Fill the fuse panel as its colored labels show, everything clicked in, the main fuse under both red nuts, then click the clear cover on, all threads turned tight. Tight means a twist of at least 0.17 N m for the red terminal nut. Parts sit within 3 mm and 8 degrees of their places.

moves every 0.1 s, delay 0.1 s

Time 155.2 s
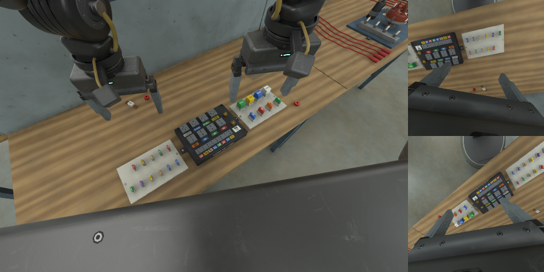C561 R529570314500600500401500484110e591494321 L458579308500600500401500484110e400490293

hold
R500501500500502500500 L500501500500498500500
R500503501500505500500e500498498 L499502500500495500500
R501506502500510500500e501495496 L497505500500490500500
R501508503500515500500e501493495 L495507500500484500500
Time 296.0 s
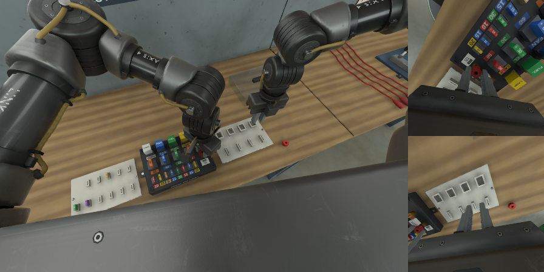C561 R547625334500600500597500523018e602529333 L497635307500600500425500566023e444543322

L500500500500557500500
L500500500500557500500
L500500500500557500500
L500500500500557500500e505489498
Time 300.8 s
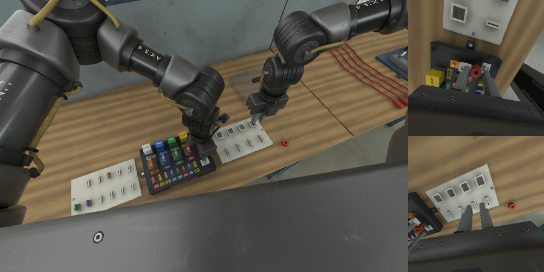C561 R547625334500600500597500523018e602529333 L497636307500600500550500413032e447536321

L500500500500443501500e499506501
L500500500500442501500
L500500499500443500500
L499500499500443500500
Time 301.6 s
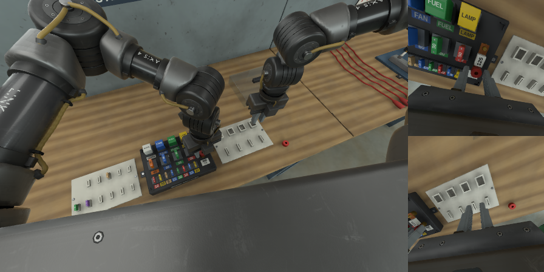C561 R547625334500600500597500523018e602530333 L497636307500600500583500555032e444543322

L500500499500443500500
L500499500500443500500e500501500
L499500500500443500500e503494499
L500499500500443500500
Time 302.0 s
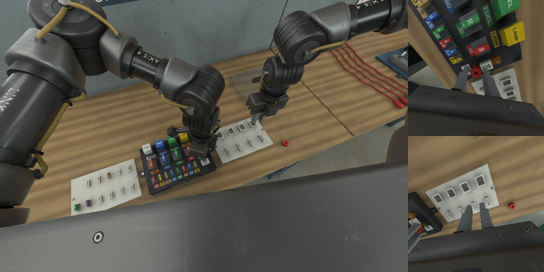C561 R547625334500600500597500523018e602529333 L498636307500600500517500599032e444542322

L501500499500442500500
L500500500500442500500e498506501
L499500500500447500500e500494500
L499500500500467500500
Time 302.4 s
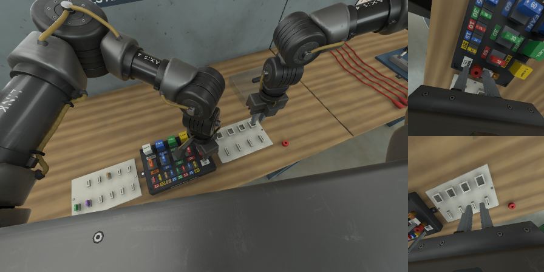C561 R547625334500600500597500523018e602530333 L497636307500600500439500579032e444544322

L500500499500487500500e503494499
hold
L500500500500500500468
hold
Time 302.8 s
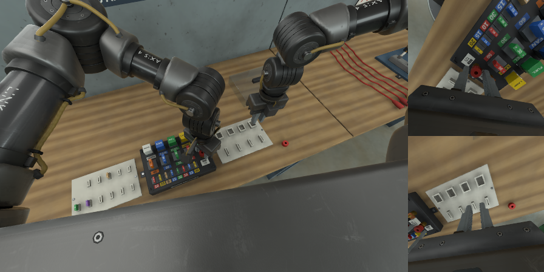C561 R547626334500600500597500523018e602530333 L497636307500600500424500565032e445541322

hold
hold
hold
hold
L500499500500523500500
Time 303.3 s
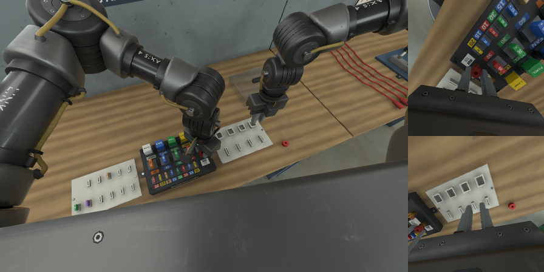C561 R547626334500600500597500523018e602530333 L497636307500600500424500565023e445541322

L500499500500546500500
L500499500500556500500
L500499500500556500500e504489498
L500499500500557500500
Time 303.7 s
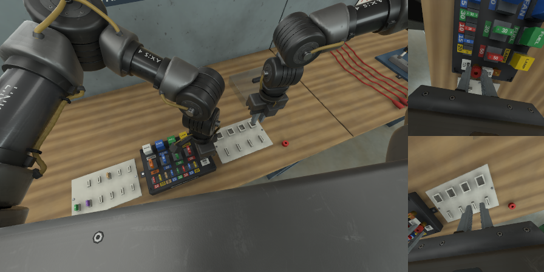C561 R547625334500600500597500523018e602530333 L497636307500600500475500597023e445539322

L500499500500558500500
L500500500500558500500e504489498
L500500500500557500500
L500500499500557500500
